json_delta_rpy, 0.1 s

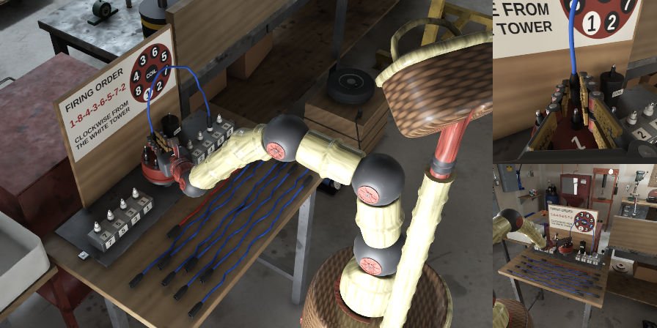R 781 -295 167, 76 -63 -16, -64 -77 1, 17. Base. Camera 52 937 1440, 23 -67 -70, -95 -32 0

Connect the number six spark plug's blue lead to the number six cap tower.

{"arm": {"position": {"x": -0.3, "y": 0.7, "z": 0.4}, "rotation": {"roll": -0.1, "pitch": 0.0, "yaw": 0.3}, "grip": 0.20}}
